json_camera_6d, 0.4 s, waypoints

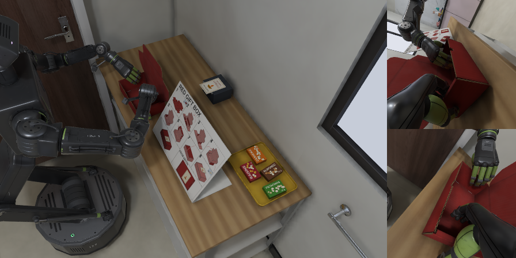R -232 -88 1530, 9 69 72, -37 -65 66, 86, tips 14 -3 125, 21 98 126, 4 97 125, -12 97 121, -28 97 106. L -311 -258 1630, 51 38 78, -54 -56 63, 14, tips 16 -34 123, 22 -63 126, 4 -63 125, -13 -62 122, -28 -60 109. Base. Camera 1188, 3 -61 -79
{"right": {"position": [-0.232, -0.088, 1.530], "rotation": [-0.925, 0.326, -0.197, -0.370, -0.650, 0.663], "gripper": 0.086, "thumb": [0.014, -0.003, 0.125], "index": [0.021, 0.098, 0.126], "middle": [0.004, 0.097, 0.125], "ring": [-0.012, 0.097, 0.121], "little": [-0.028, 0.097, 0.106]}, "left": {"position": [-0.311, -0.258, 1.630], "rotation": [-0.675, 0.734, 0.083, -0.537, -0.565, 0.626], "gripper": 0.014, "thumb": [0.016, -0.034, 0.123], "index": [0.022, -0.063, 0.126], "middle": [0.004, -0.063, 0.125], "ring": [-0.013, -0.062, 0.122], "little": [-0.028, -0.060, 0.109]}, "base": [0.000, 0.000, 0.000]}

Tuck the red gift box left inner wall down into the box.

{"right": {"position": [-0.233, -0.079, 1.535], "rotation": [-0.923, 0.327, -0.201, -0.371, -0.624, 0.688], "gripper": 0.084, "thumb": [0.014, -0.003, 0.125], "index": [0.022, 0.092, 0.127], "middle": [0.004, 0.098, 0.125], "ring": [-0.012, 0.097, 0.121], "little": [-0.028, 0.098, 0.106]}, "left": {"position": [-0.311, -0.264, 1.625], "rotation": [-0.645, 0.762, 0.053, -0.531, -0.497, 0.686], "gripper": 0.000, "thumb": [0.017, -0.059, 0.113], "index": [0.021, -0.049, 0.120], "middle": [0.005, -0.052, 0.120], "ring": [-0.012, -0.057, 0.121], "little": [-0.028, -0.061, 0.109]}, "base": [0.000, 0.000, 0.000]}
